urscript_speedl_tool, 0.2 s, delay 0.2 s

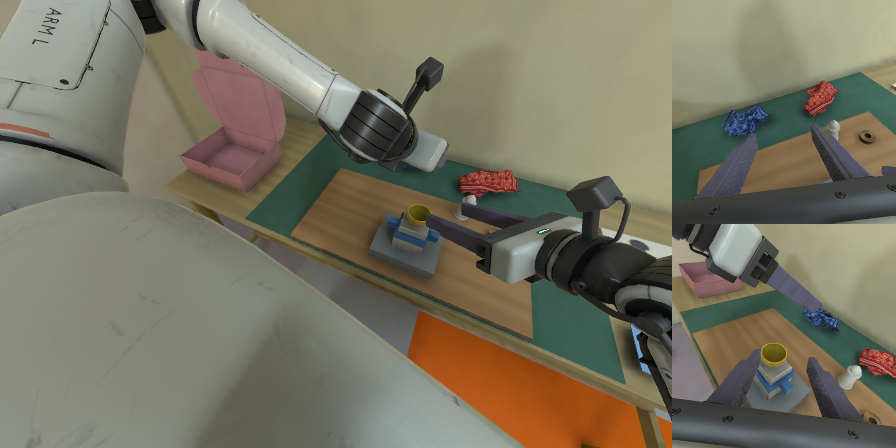R 214 320 271, -28 53 80, 94 -1 34, 69. L 180 280 413, 53 56 63, 77 0 -64, 80. Base. Camera 510, 0 79 62, 100 0 0

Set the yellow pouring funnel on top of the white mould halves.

speedl(in_tool([0.002, 0.002, -0.002, 0.00, 0.00, 0.00]), a=5) # right
rq_move(117) # right
speedl(in_tool([0.000, 0.000, 0.000, 0.00, 0.00, 0.00]), a=5) # left
rq_move(95) # left
set_base([0.000, 0.000, 0.00])
